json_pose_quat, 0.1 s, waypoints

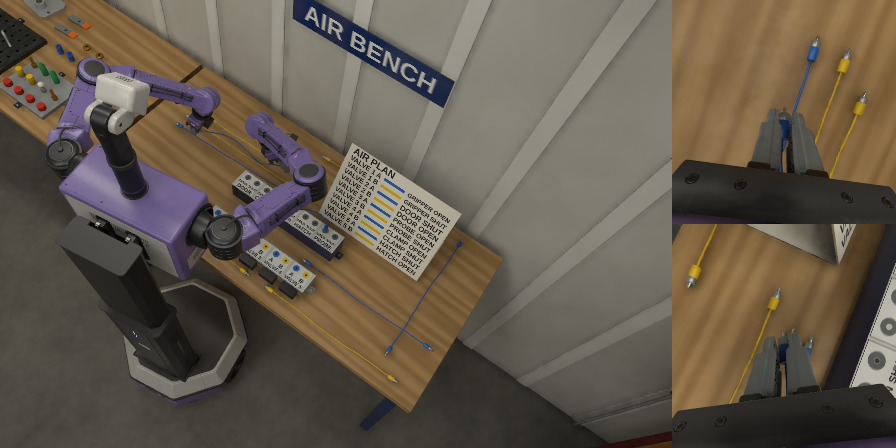R 528 -197 98, 7 -49 -87, -92 -37 14, 13. L 515 171 90, 2 34 -94, 100 -2 1, 13. Base. Camera -434 -659 1657, 47 12 -87, 43 -90 11
{"right": {"position": [0.528, -0.197, 0.098], "rotation": [0.193, 0.812, -0.526, 0.166], "gripper": 0.013}, "left": {"position": [0.515, 0.171, 0.090], "rotation": [0.117, -0.703, -0.691, -0.126], "gripper": 0.013}, "base": [0.000, 0.000, 0.000]}

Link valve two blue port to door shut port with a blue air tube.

{"right": {"position": [0.524, -0.196, 0.099], "rotation": [0.169, 0.838, -0.499, 0.142], "gripper": 0.000}, "left": {"position": [0.498, 0.153, 0.091], "rotation": [0.082, -0.700, -0.702, -0.100], "gripper": 0.000}}
